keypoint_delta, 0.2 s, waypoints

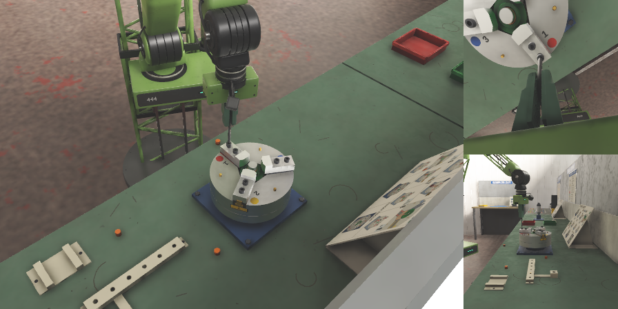R 10 639 715, 0 100 0, -95 0 -31, 5. Base. Camera 838, 2 72 70, 100 -2 0

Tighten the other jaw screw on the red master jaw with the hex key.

R499500500492500504508500495 B500500500
